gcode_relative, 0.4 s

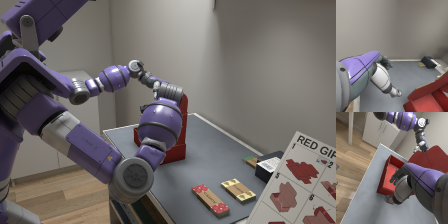R 465 -115 931, 2 -5 -100, 25 97 -4, 42, tips 15 18 124, 21 75 125, 4 75 125, -13 76 122. L 653 175 962, -11 -78 -61, -99 11 3, 74, tips 15 -2 125, 21 -91 126, 4 -92 125, -12 -92 122. Base. Camera 40 -938 1411, 45 81 -37, 88 -48 2

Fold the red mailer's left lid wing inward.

T1 G91 G1 X6.1 Y16.1 Z-3.2 A-2.2 B-1.4 C3.0 S42.1
T2 G91 G1 X12.5 Y-5.0 Z-0.8 A-1.8 B2.0 C3.3 S74.4
